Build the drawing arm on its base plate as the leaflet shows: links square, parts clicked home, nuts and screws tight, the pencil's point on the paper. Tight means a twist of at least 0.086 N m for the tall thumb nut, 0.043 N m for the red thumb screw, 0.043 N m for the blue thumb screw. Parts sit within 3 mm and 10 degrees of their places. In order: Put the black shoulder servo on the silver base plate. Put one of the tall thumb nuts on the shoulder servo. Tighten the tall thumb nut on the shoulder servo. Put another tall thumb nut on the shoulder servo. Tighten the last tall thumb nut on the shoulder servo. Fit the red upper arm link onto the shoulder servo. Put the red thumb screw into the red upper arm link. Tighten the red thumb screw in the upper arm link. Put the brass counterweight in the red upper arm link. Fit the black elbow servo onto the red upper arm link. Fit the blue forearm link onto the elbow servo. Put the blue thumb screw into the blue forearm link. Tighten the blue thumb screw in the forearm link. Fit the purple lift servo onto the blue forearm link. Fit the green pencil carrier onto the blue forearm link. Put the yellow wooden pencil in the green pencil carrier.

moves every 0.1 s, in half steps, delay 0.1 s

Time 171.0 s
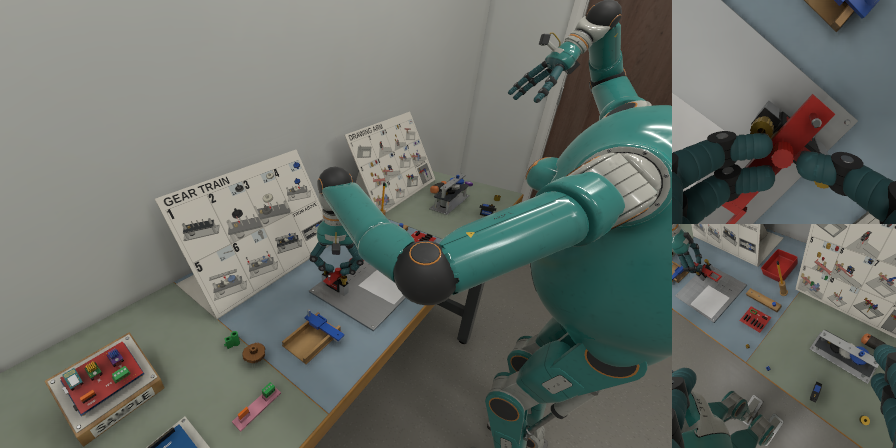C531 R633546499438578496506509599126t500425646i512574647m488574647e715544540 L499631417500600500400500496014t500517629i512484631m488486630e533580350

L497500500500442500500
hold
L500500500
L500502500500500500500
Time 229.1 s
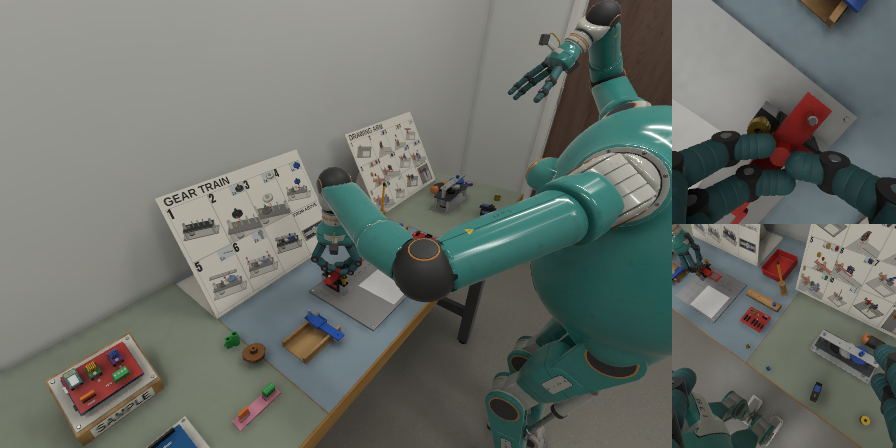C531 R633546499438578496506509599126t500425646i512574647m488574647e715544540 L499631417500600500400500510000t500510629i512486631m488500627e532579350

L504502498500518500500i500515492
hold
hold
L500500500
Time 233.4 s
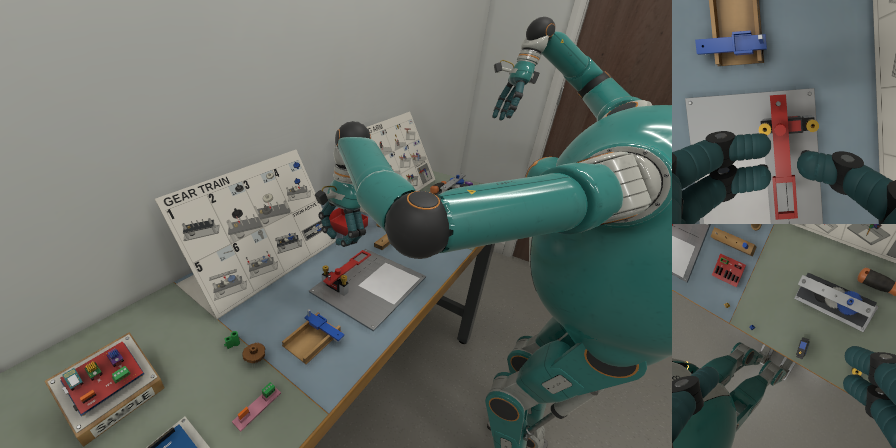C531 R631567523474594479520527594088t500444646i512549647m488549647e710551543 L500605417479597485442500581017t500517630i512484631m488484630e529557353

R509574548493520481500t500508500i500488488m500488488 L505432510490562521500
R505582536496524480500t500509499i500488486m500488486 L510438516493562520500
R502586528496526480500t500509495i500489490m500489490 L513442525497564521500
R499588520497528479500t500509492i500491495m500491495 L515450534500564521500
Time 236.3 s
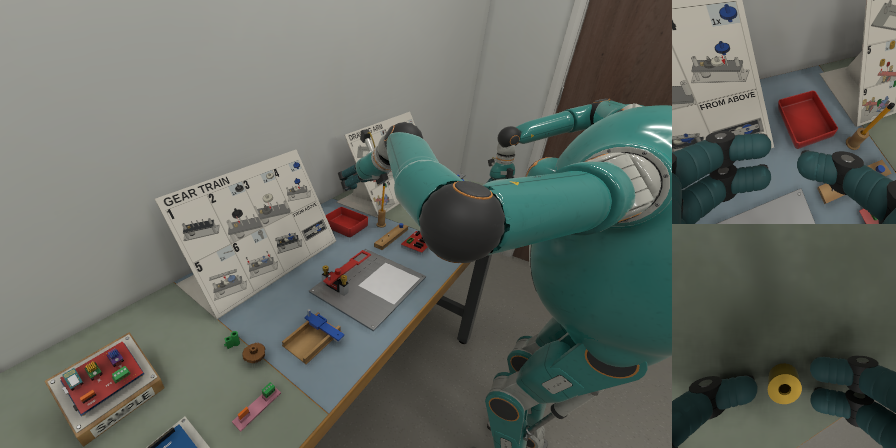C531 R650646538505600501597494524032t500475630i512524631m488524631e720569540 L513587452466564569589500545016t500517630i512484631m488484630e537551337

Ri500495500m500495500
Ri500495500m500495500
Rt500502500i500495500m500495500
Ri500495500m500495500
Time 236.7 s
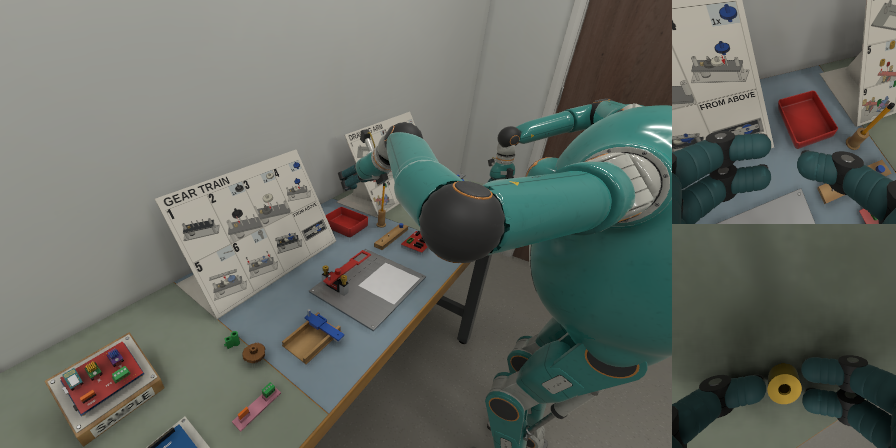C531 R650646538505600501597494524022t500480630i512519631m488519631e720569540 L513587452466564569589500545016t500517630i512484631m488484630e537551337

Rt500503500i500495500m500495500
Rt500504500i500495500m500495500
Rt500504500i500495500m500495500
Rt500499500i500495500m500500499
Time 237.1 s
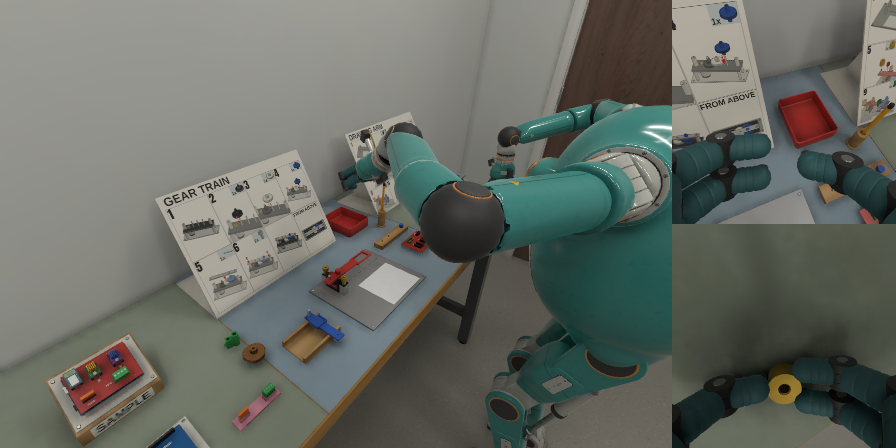C531 R650646538505600501597494524013t500483630i512512631m488514631e720569540 L513587452466564569589500545016t500517630i512484631m488484630e537551337

Rt500500499i500499500m500499499
Rt500504497i500498498m500496498
Rt500507496i500497497m500494497
Rt500507496i500496497
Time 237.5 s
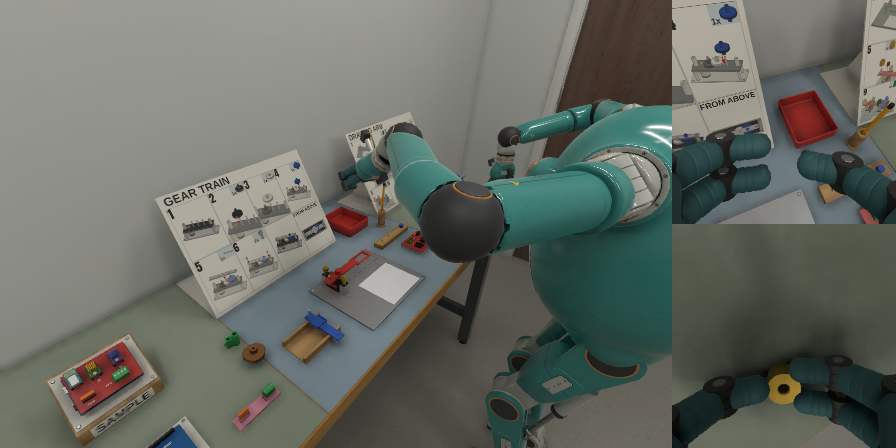C531 R650646538505600501597494524013t500483629i512511631m488513631e720569540 L513587452466564569589500545016t500517630i512484631m488484630e537551337

Rt500507497m500494497
Ri500495498
hold
hold
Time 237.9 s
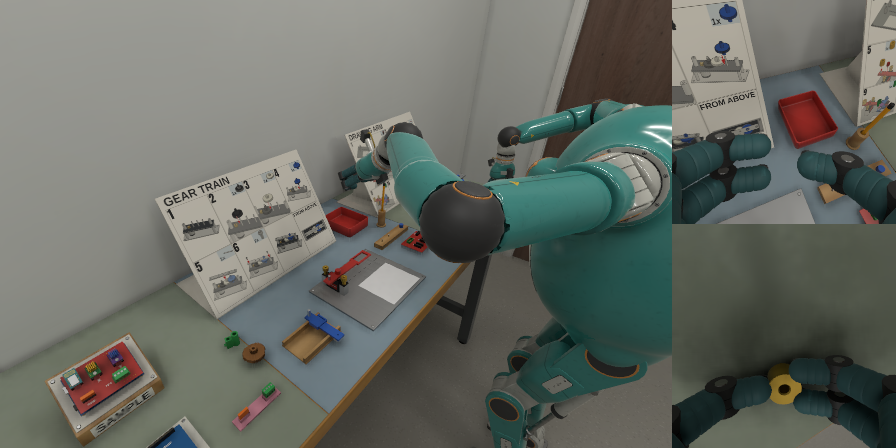C531 R650646538505600501597494524012t500483629i512511630m488513631e720569540 L513587452466564569589500545016t500517630i512484631m488484630e537551337

R489476498500488500500
R473450495500472500500
R456430493500456503500
R441420489500444503500
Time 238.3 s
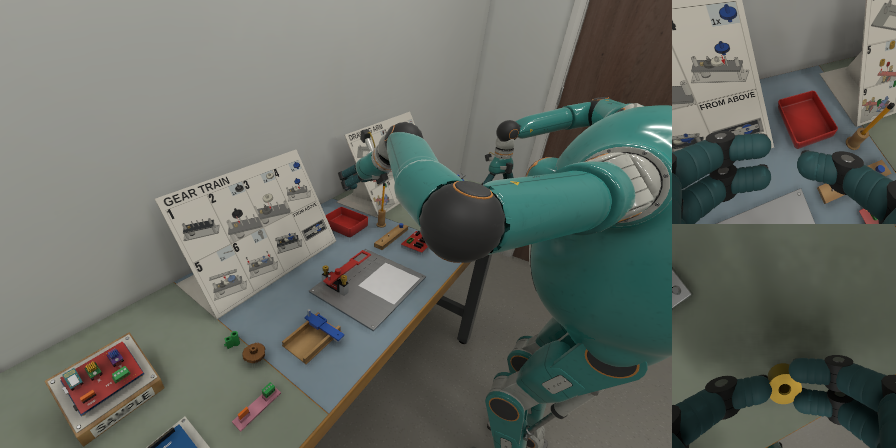C531 R645636537504600503590495542012t500483629i512512631m488513631e716568541 L513587452465564569589500545016t500517630i512484631m488484630e537551337

R427420487502440504500
R414426483505440507500
R406434480508442509500t500506498i500495497
R401440477511442512500
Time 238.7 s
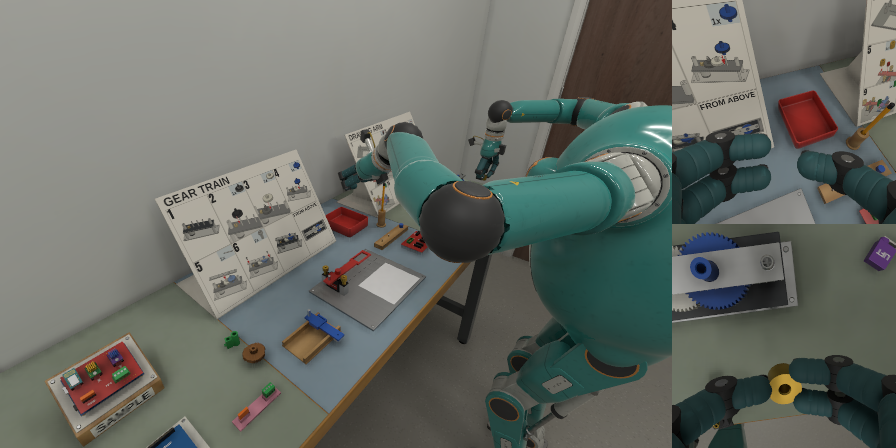C531 R629621535498600506567497574012t500483629i512511631m488513631e706569544 L513587452465564568589500545016t500517630i512484631m488484630e537551337

R398446477515442513500
R398448477518444516500
R400448474520444517500
R402450473524442518500t500507496i500494496m500493496
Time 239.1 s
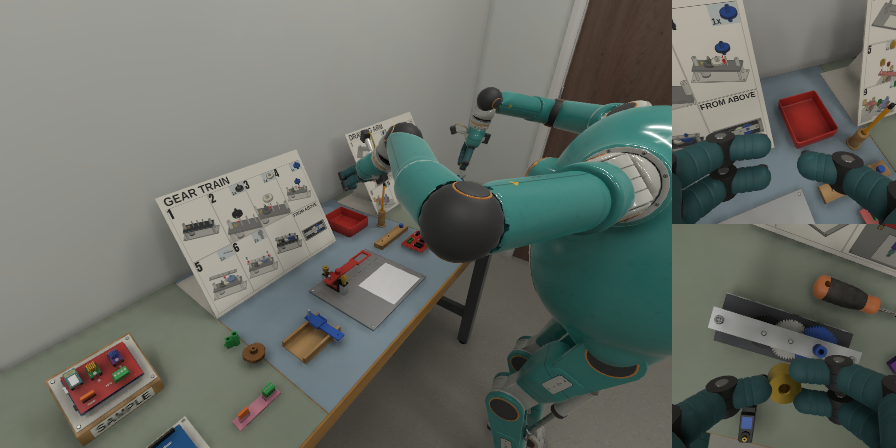C531 R607609530483598514529491595012t500484630i512511631m488513631e687570547 L513587452465564568589500545016t500517630i512484631m488484630e537551337

R404458467525442519500t500506497m500493497
R404470461527442521500
R403486453527442521500t500507496i500493496m500492496
R404500446527444521500t500508496
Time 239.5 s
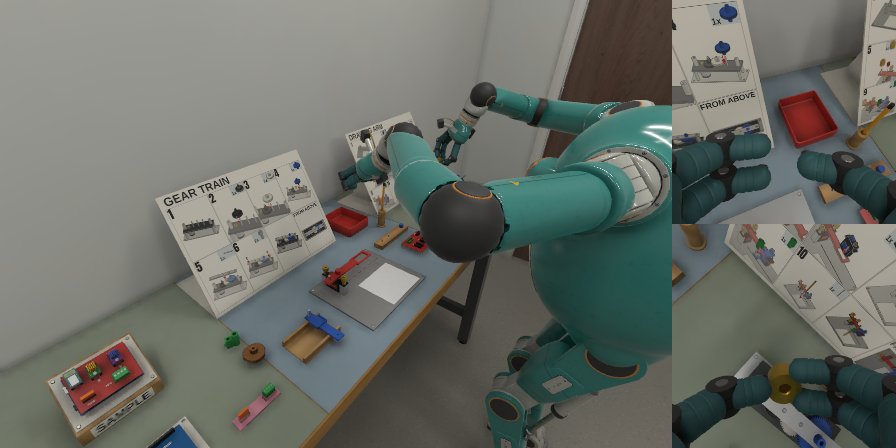C531 R582601521459589520483471594012t500484629i512511631m488513631e668569545 L513587452465564568589500545016t500517630i512484631m488484630e537551337

R408510438524446521500i500492496m500491496
R412516434523448523500
R422514435519454524500
R435512441514464523500
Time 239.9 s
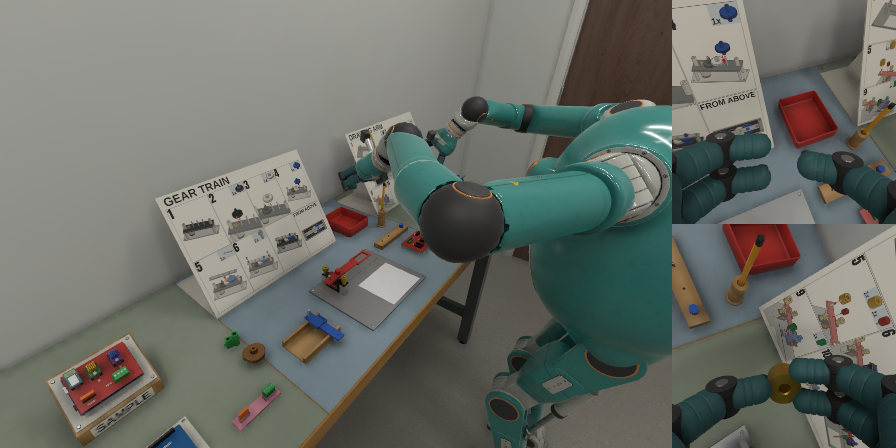C531 R564603508441579516458453578012t500483630i512511631m488513631e659573542 L513587452465564568589500545016t500517630i512484631m488484630e537551337

R450510451511474520500
R463506463507482517500
R480502480502490510500t500507497i500494496m500492496
R495502493t500506497m500493496
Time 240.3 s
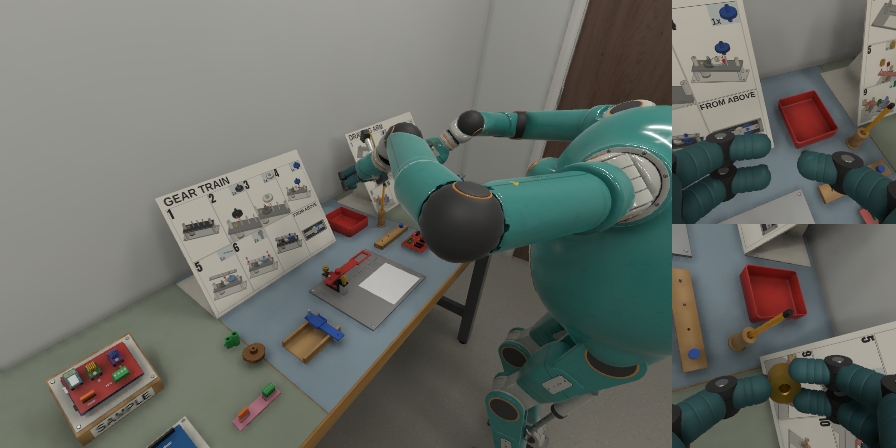C531 R553604498428569510452441565012t500483630i512511631m488513631e653578539 L513587452466564569589500545016t500517630i512484631m488484630e537551337

hold
hold
hold
B500502500
B499504500
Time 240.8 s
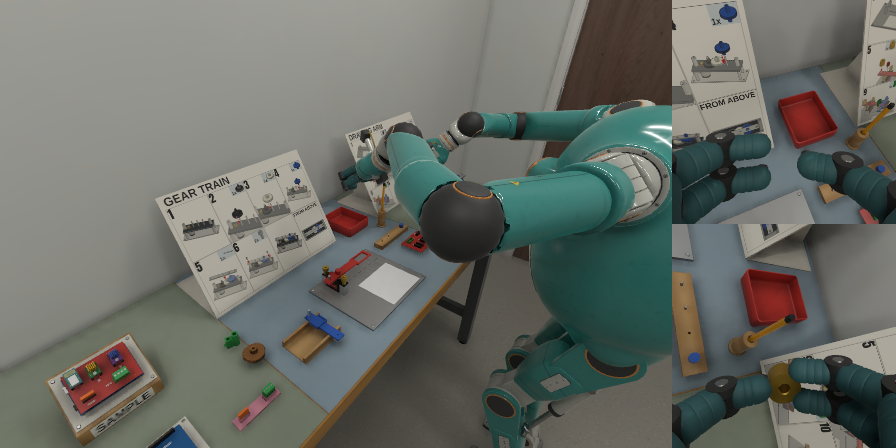C531 R553604498428569509453441566012t500483630i512511631m488513631e653578539 L513587452465564569589500545016t500517630i512484631m488484630e537551337

B499507500
B499511500
B498514500
B498517500
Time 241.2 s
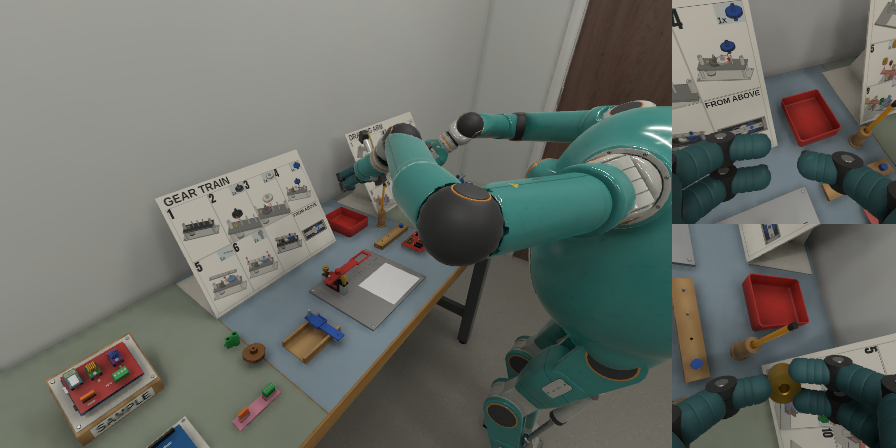C531 R551604495428569509453441566012t500483630i512511631m488513631e650578535 L511587449465564568589500545016t500517630i512484631m488484630e534551333

B497520500
B497522500
B497524500
B497527500
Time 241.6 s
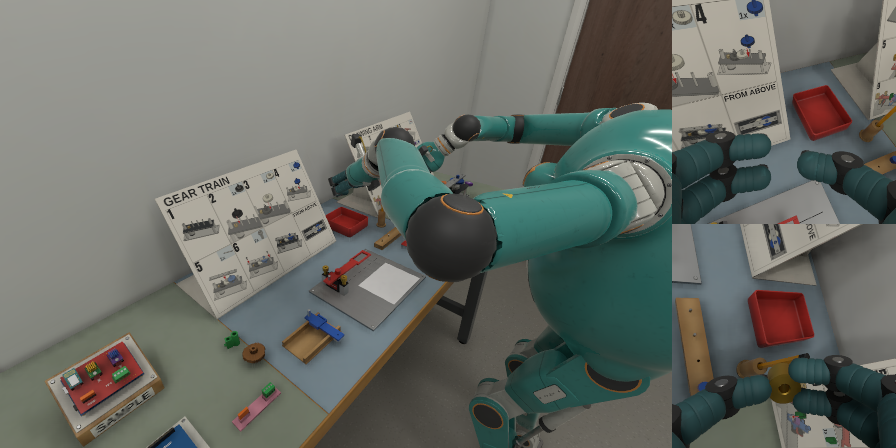C531 R546604488428569509453441566012t500483630i512511631m488513631e645578527 L506587441465564569589500545016t500517630i512484631m488484630e529551325

B496529500
B496531500
B495533500
B495535500
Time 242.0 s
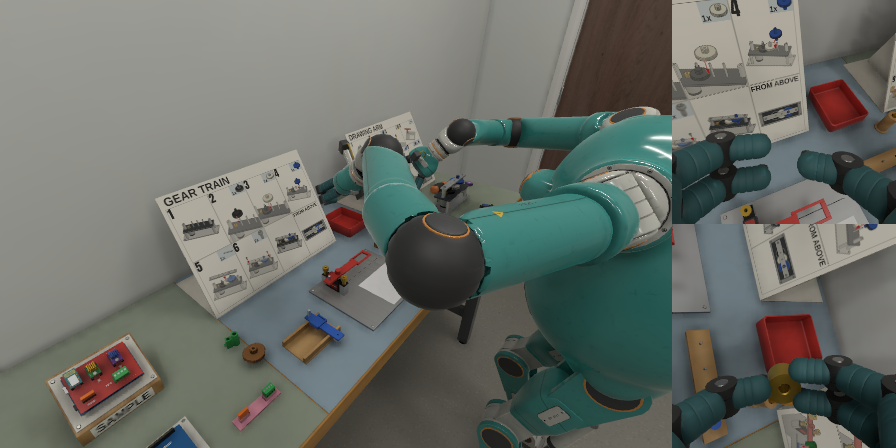C531 R540604478428569509453441566012t500483630i512511631m488513631e639578519 L499587432465564569589500545016t500517630i512484631m488484630e523551317

B495536500
B495537500
B495538500
B495538501
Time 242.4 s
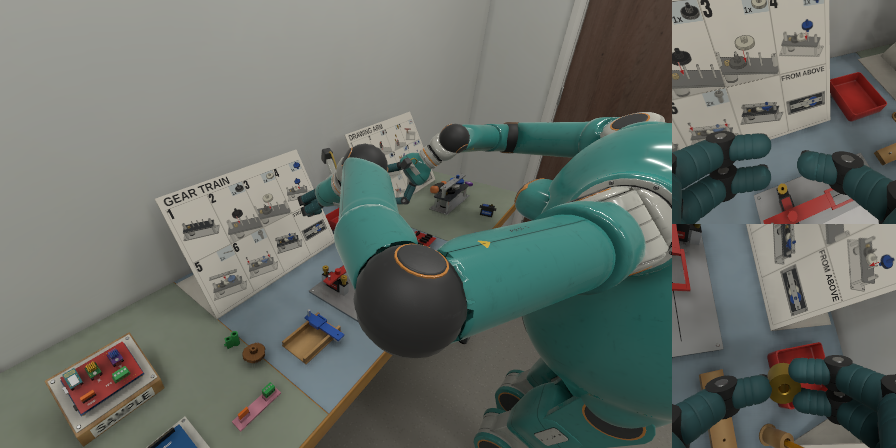C531 R531604465428569509453441566012t500483630i512511631m488513631e631578505 L490587418466564569589500545016t500517630i512484631m488484630e515551303

B495539501
B495539500
B495539500
B495538500
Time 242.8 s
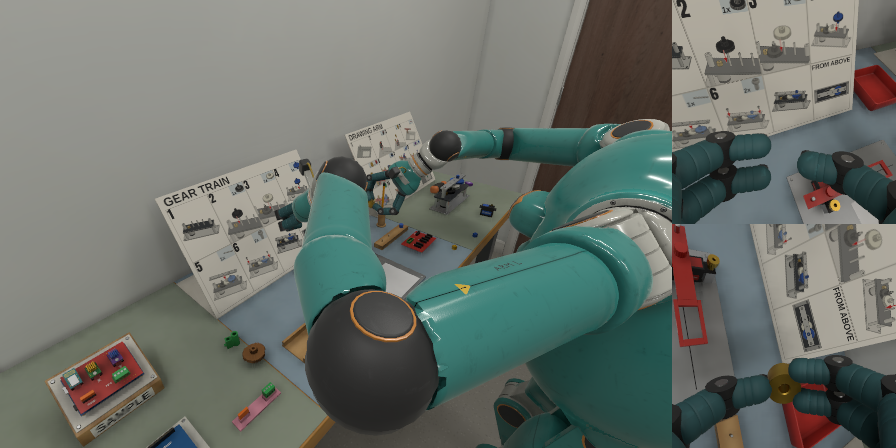C531 R521604450428569509453441566012t500483630i512511631m488513631e621578491 L481587404465564569589500545016t500517630i512484631m488484630e505551289

B495538500
B495537500
B496535500
Rt500505498 B496534500
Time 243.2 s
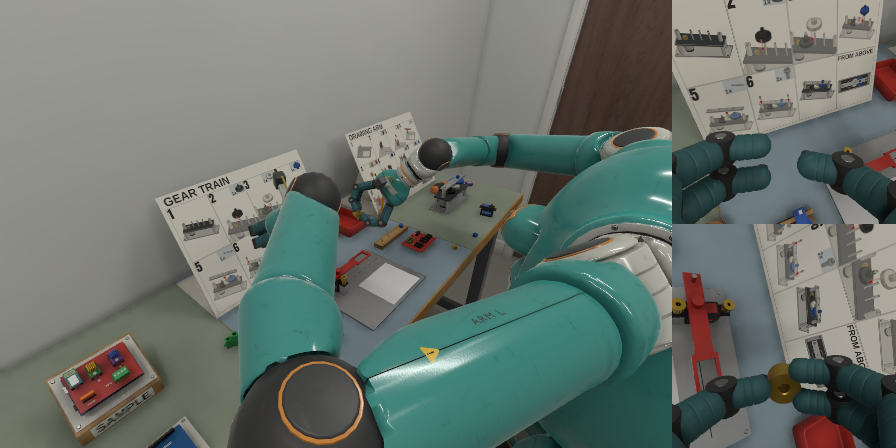C531 R512604436428569509452441566012t500483630i512511631m488513631e612578477 L472587389465564569589500545016t500517630i512484631m488484630e496551275

L500500503 B496533500
B496531500
B496528500
B496526500
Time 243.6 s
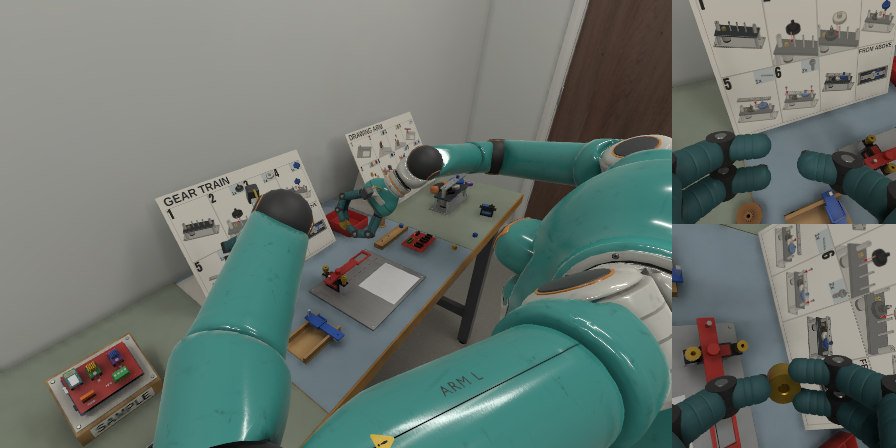C531 R504604424428569509452441566012t500483630i512511631m488513631e603578465 L463587377465564569589500545016t500517630i512484631m488484630e487551263

B497524500
B497522500
B498519500
B498516500
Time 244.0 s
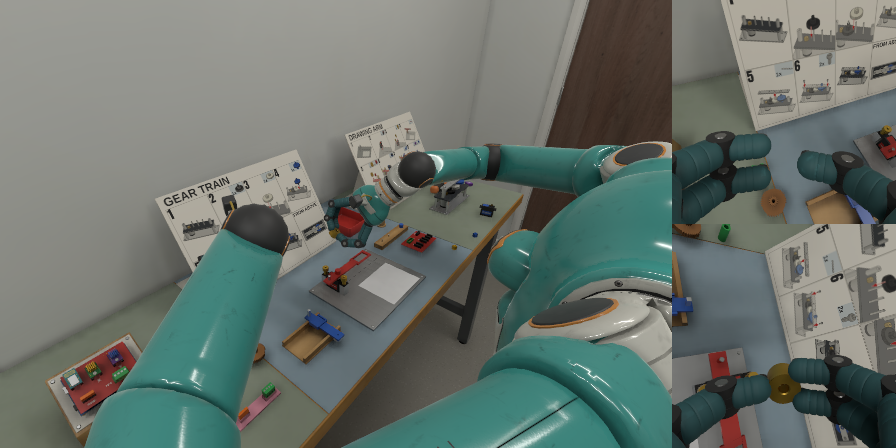C531 R497604414428569509452441566012t500483630i512511631m488513631e596578454 L457587367465564569589500545016t500517630i512484631m488484630e480551252

B498513500
B499510500
B499507500
hold
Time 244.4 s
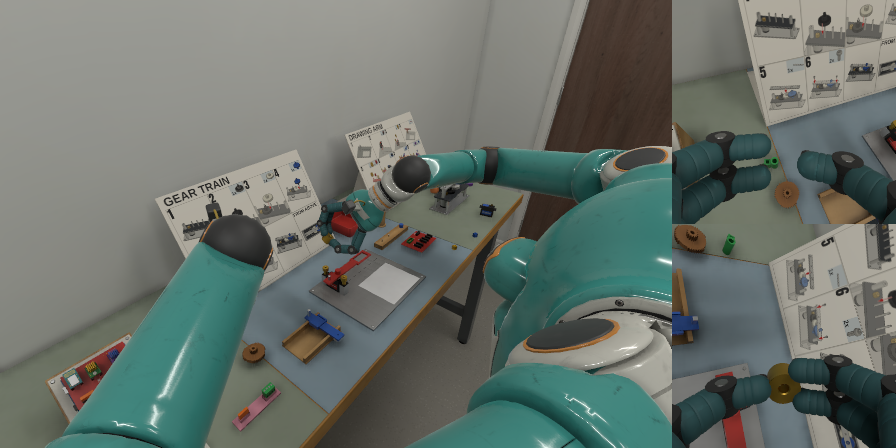C531 R495604410428569509452441566012t500483630i512511631m488513631e594578450 L454587363465564569589500545016t500517630i512484631m488484630e478551249

hold
hold
hold
hold
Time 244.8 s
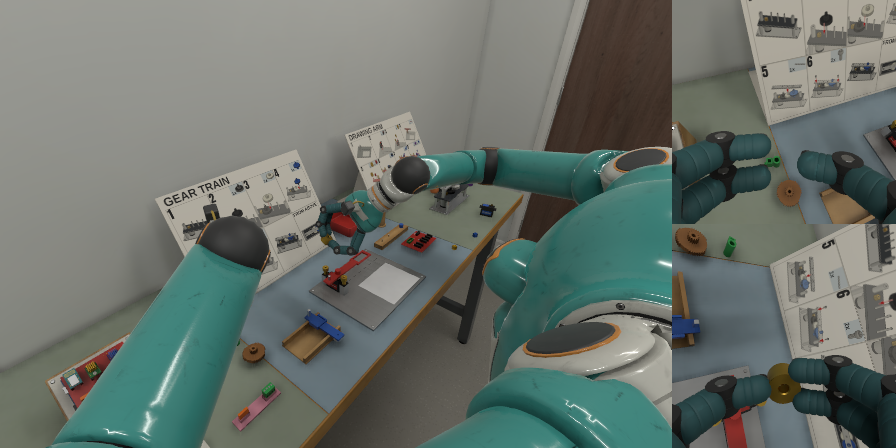C531 R494604409428569509453441566012t500483630i512511631m488513631e594578450 L454587363465564569589500545016t500517630i512484631m488484630e478551248

R496518499497500476500
R496536499495500454500
R494542498495500445500t500506498m500493495
R494546498495500442500t500507497m500492495
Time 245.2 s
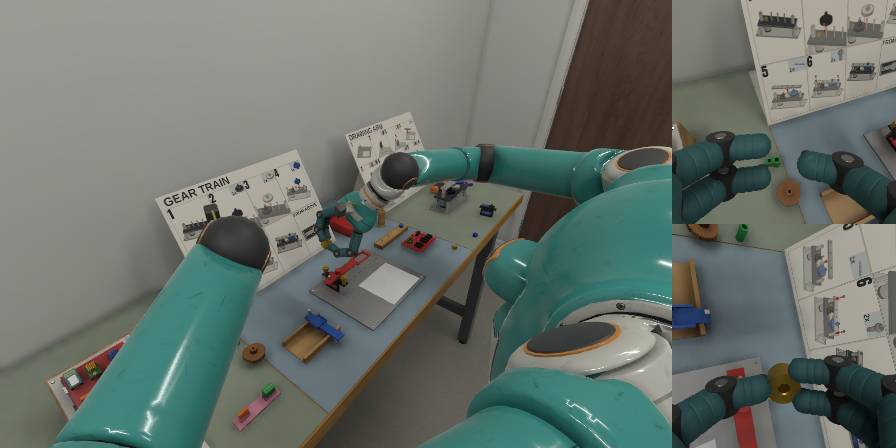C531 R494610409445583507441455567012t500483630i512511631m488513631e585573446 L454587363465564568589500545016t500517630i512484631m488484630e478551248

R494544498497500442500i500493495m500491494
R495544496500500445500t500508496
R495542496501498456500
R497536497501500469500
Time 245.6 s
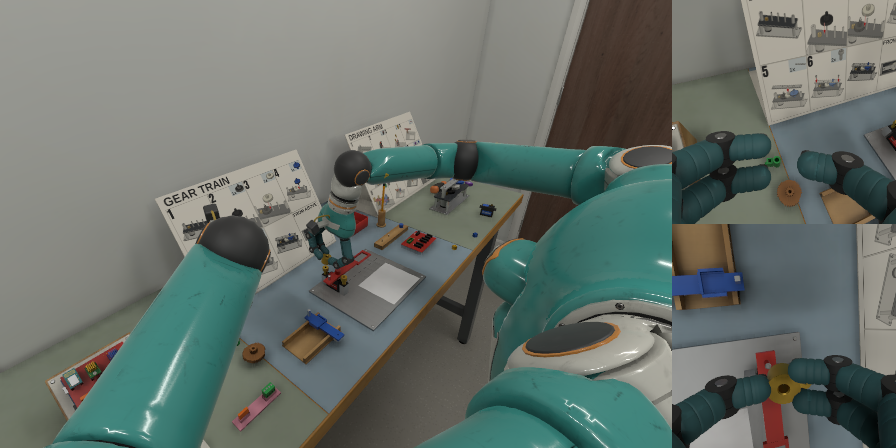C531 R494619408480598506428481567012t500483630i512511630m488513631e572570438 L454587363465564568589500545016t500517630i512484631m488484630e478551248

R497520500500500484500t500507497i500494496m500492495
R499506502501500496500t500505498i500495497m500493496
hold
hold
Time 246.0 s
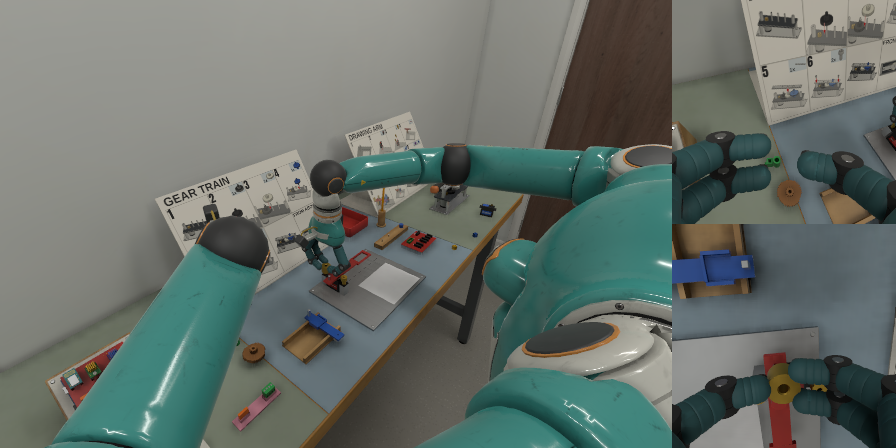C531 R494624408495600506426492567012t500483630i512511630m488513631e566570432 L454587363465564569589500545016t500517630i512484631m488484630e478551248

hold
R503504500
R504508501
R504510501
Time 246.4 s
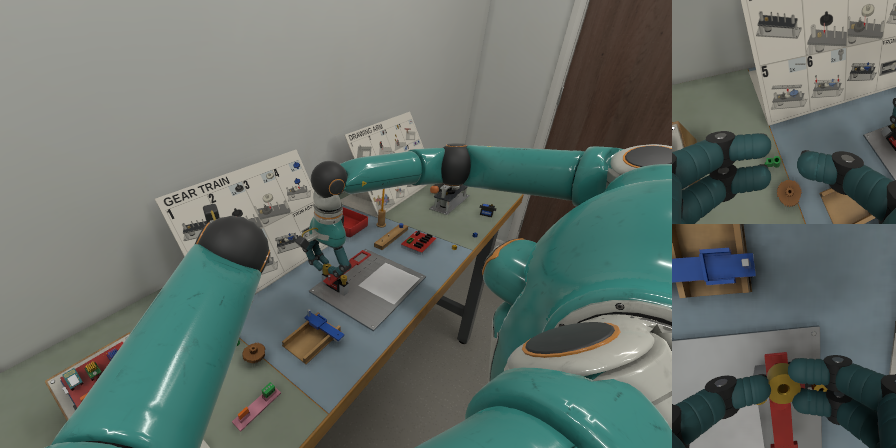C531 R494625408495600506426492567012t500483630i512511630m488513631e567570432 L454587363465564569589500545016t500517630i512484631m488484630e478551248

R504508501498500499500
R504508501
R504508501
R504510501
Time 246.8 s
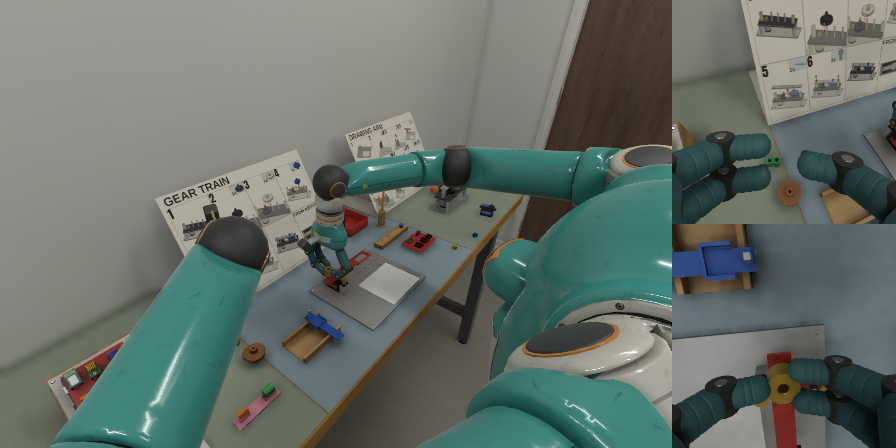C531 R495627408495600505426493567012t500483630i512511630m488513631e567571433 L454587363465564569589500545016t500517630i512484631m488484630e478551248

R503510503
R502510501
R502512501
R500500500t500507497i500494496m500492495
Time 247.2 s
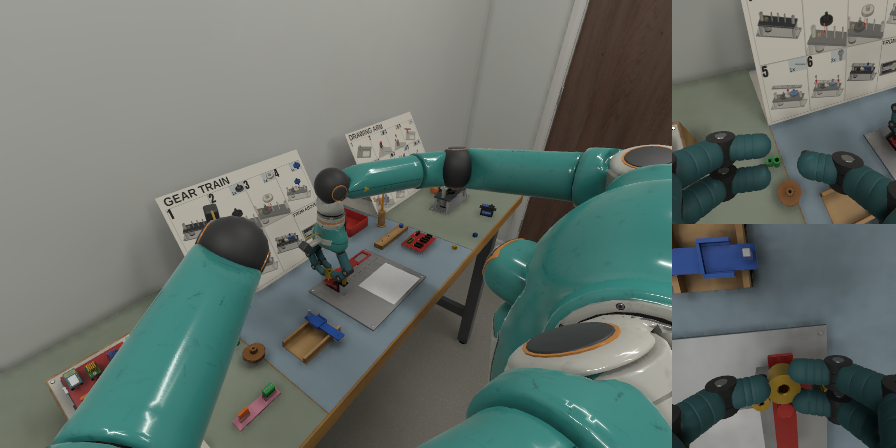C531 R495629408495600505426493567012t500483630i512511630m488513631e568573433 L454587363465564569589500545016t500517630i512484631m488484630e478551248

R502492501i500493496
hold
hold
hold
hold
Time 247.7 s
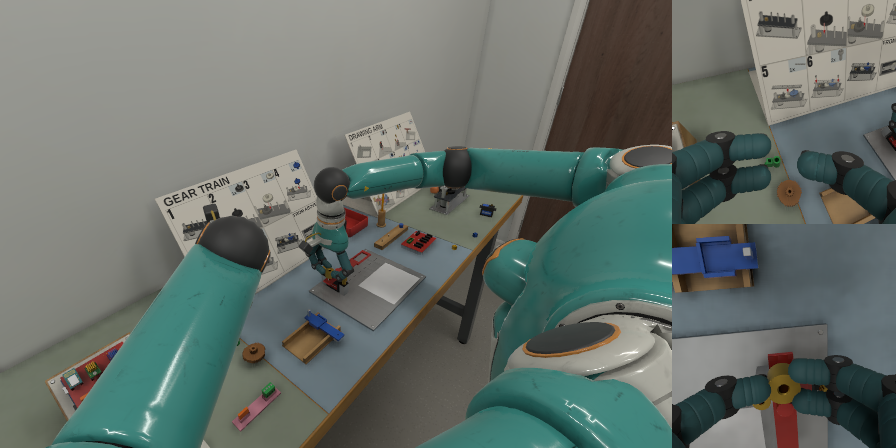C531 R495628408495600505426493567012t500483630i512511630m488513631e568572433 L454587363465564569589500545016t500517630i512484631m488484630e478551248

Ri500494496
R502504501t500506498i500495497m500493496
R502508501
R502514501i500494497
R502518501500500497500t500507497m500492495
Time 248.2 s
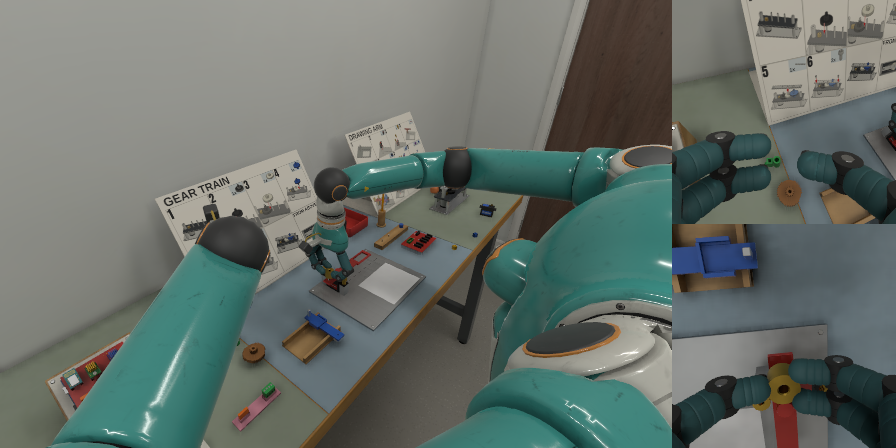C531 R495628409495600505426493567012t500483630i512511630m488513631e568572433 L454587363465564569589500545016t500517630i512484631m488484630e478551248

R502516501t500508496i500493496m500491494
R502512501
R502512501m500491495
R503514503
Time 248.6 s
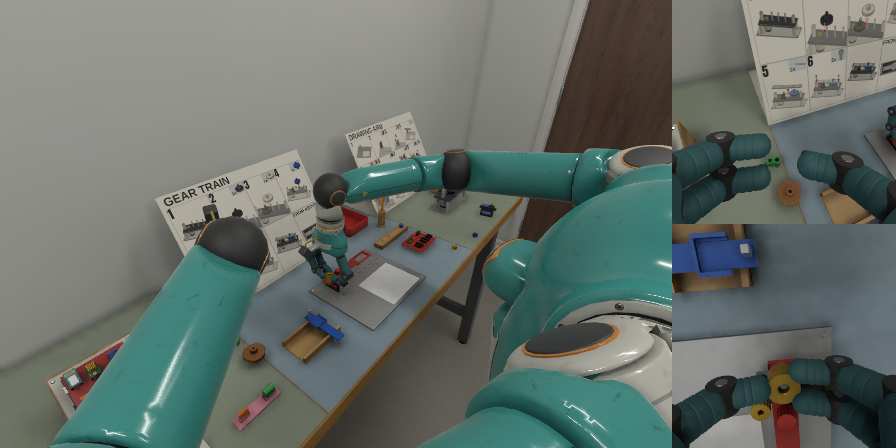C531 R495631408496600505426494567012t500483630i512511630m488513630e568573432 L454587362465564569589500545016t500517630i512484631m488484630e478551248

R500500500
R502500501
R502500501
hold
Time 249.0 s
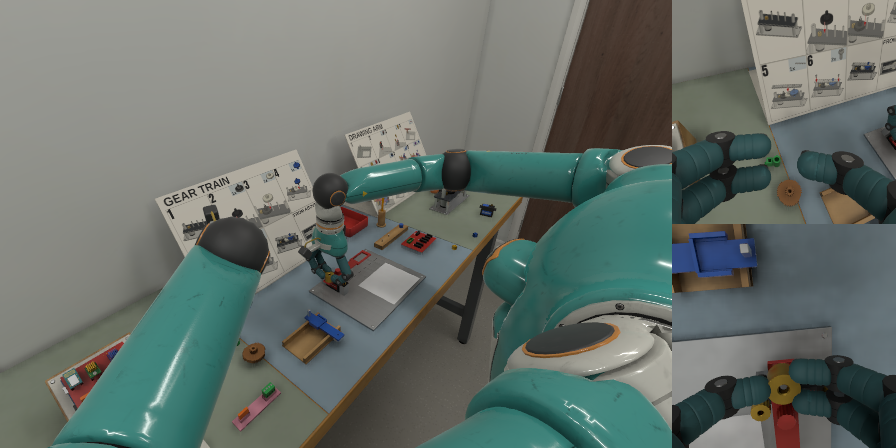C531 R495631408496600505426494567012t500483629i512511630m488513630e567573432 L453587363466564568589500545016t500517630i512484631m488484630e478551248

hold
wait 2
R503504503
R503508503
R503512503
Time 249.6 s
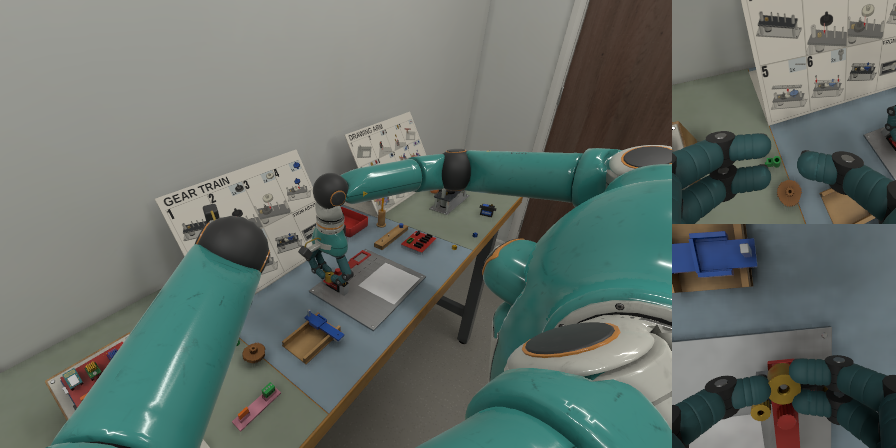C531 R495631408496600505426494567012t500483629i512511630m488513630e568573432 L454587363465564569589500545016t500517630i512484631m488484630e478551248

R503514503500500500500
R502500501
hold
R502500501
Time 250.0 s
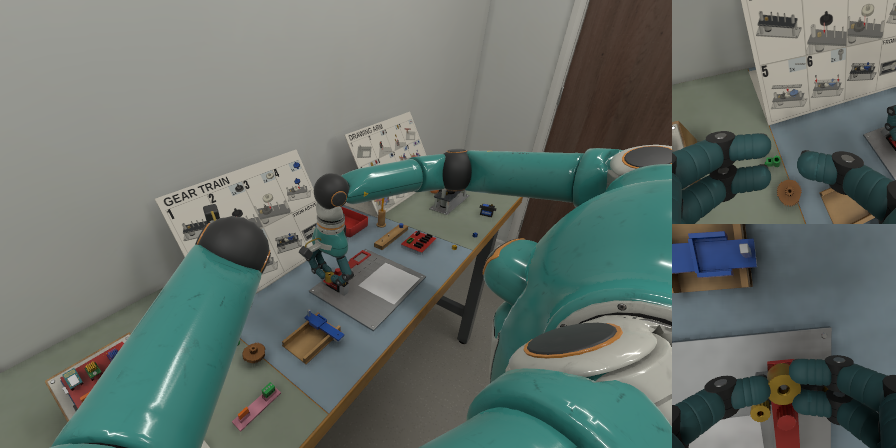C531 R495631408496600505426493567012t500483629i512511630m488513630e568573433 L454587363466564568589500545016t500517630i512484631m488484630e478551248

hold
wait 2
R500500500
hold
hold
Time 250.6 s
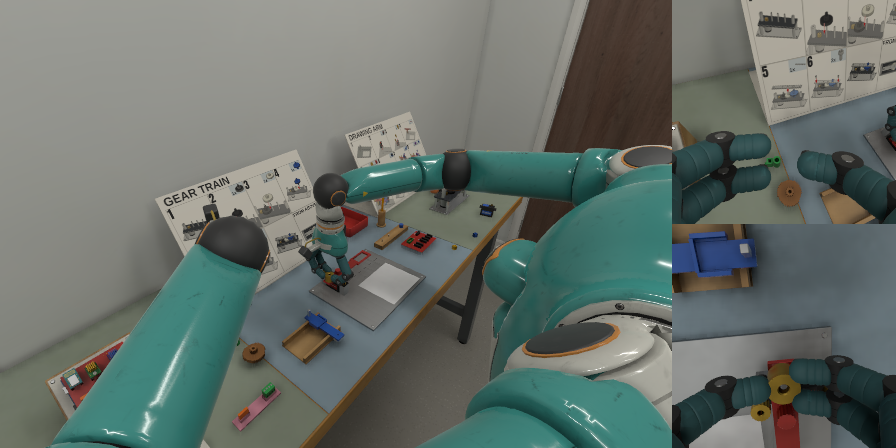C531 R495631408496600505426493567012t500483629i512511630m488513631e568573432 L454587363465564569589500545016t500517630i512484631m488484630e478551248

L500500500
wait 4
Rt500506498i500495498m500494497
Rt500502499i500498499m500498499
Rt500499500i500501500m500501500
Rt500497500i500503500m500502500
Rt500496500i500504500m500504500
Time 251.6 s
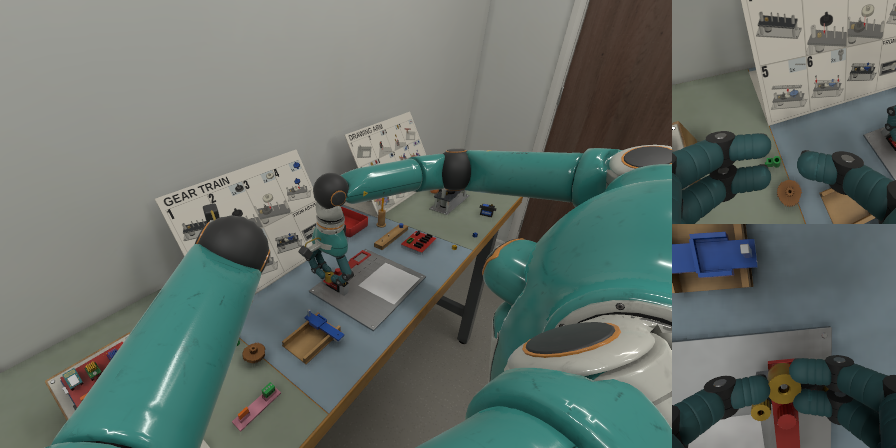C531 R495631408496600505426493567013t500482630i512512630m488513631e568573432 L454586363465564569589500545016t500517630i512484631m488484630e478551248

Rt500495500i500506500m500506500
Rt500495500i500508500m500508500
Rt500497500i500507500
hold
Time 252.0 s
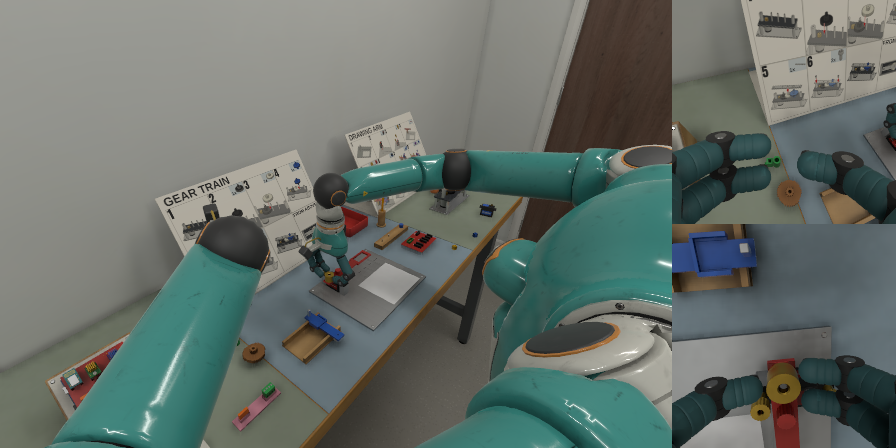C531 R495631408496600505426493567026t500477630i512519630m488520631e568573433 L454586363465564569589500545016t500517630i512484631m488484630e478551248

hold
hold
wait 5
R506474505500510500500t500498500i500503501m500503500
R518452513500524500500
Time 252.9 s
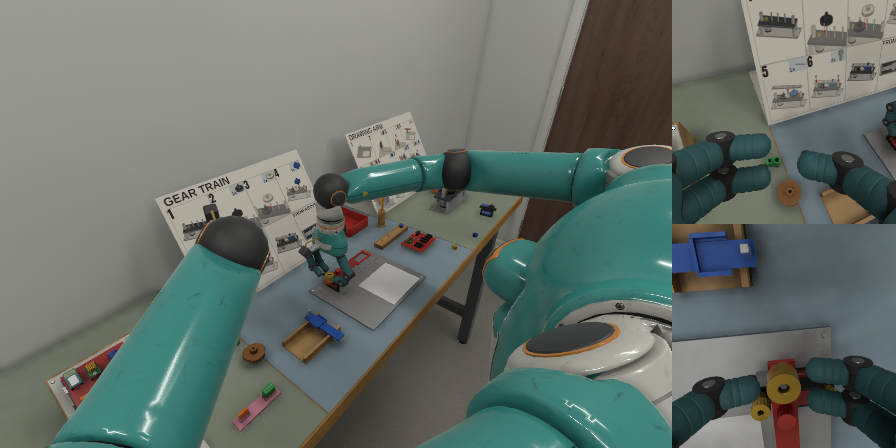C531 R496631408496600505427494568029t500476630i512522630m488523631e568572433 L454587363465564569589500545016t500517630i512484631m488484630e478551248

R540456530500544500500t500498500i500503500
R561474545500560500500
R572482555500568500500
R573484556497572500500
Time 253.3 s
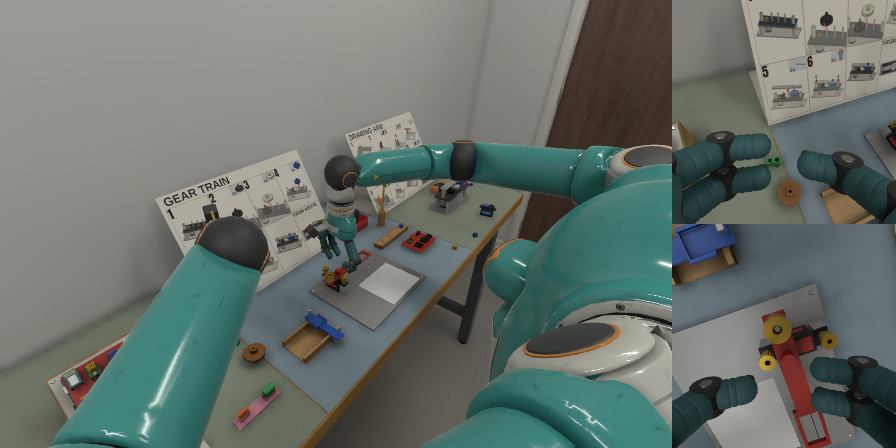C531 R506622416498600507456493589034t500474630i512525631m488525631e578570442 L454587363465564569589500545016t500517630i512484631m488484630e478551248

R573486556498572499500
R573488556500570500500
R573488556500570500500
R575486554498570499500e572476533
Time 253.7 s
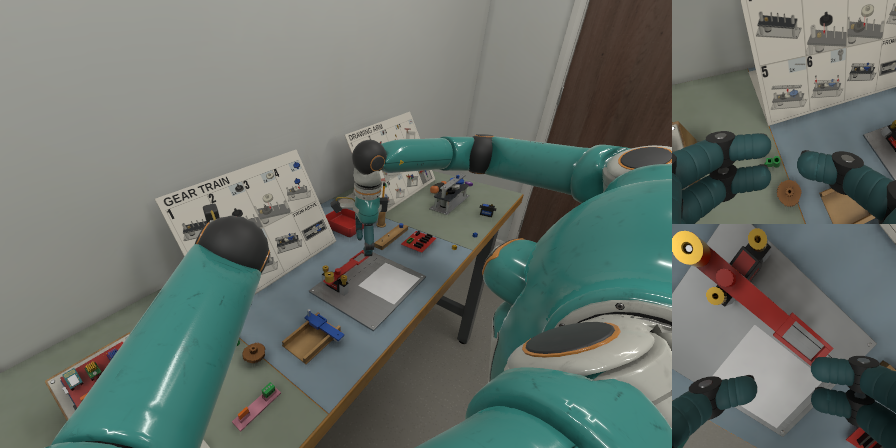C531 R522619428501600507508493599034t500474630i512525630m488525631e593570451 L454587363465564569589500545016t500517630i512484631m488484630e478551248

R573486553498570499500e572472530
R572486555500570500500
R573488556500570500500
R572484557500570500500
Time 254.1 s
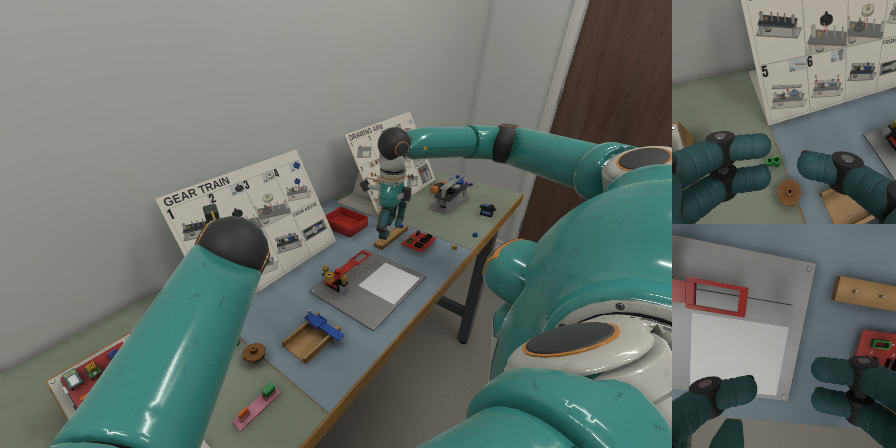C531 R538616440504600505558494581034t500474630i512525630m488525631e610565457 L454587363466564569589500545016t500517630i512484631m488484630e478551248

R573488556498572499500
R573490556500570500500
R573492556500570500500
R575496554498570499500
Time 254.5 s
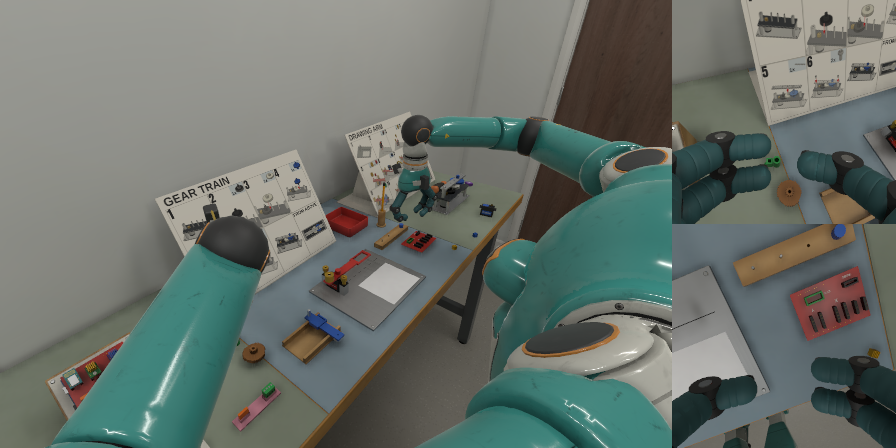C531 R553614451505600503589494546034t500474630i512525630m488525631e623562459 L454587363465564569589500545016t500517630i512484631m488484630e478551248

R573502556500570500500
R575506557501570498500
R575512557501570498500
R573516556500570500500
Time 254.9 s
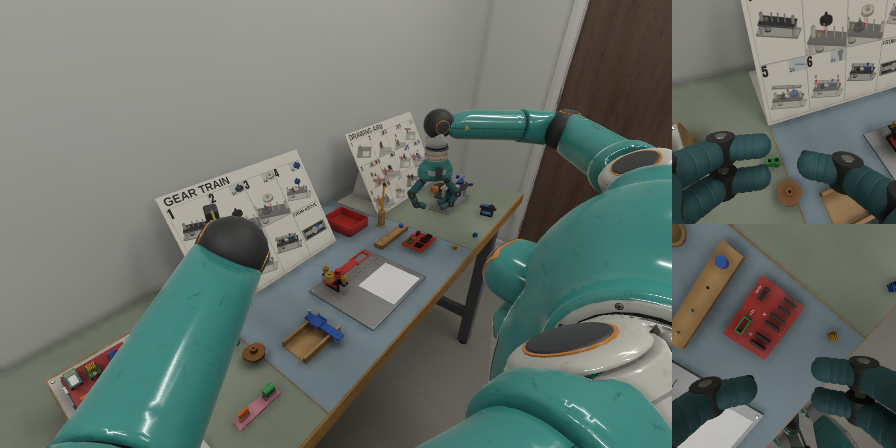C531 R571614465507600499599493487034t500474630i512525630m488525631e643557457 L454587363465564569589500545016t500517630i512484631m488484630e478551248

R572518555500568500500
R572520555500568500500
R575520554500570500500
R575520554500570500500
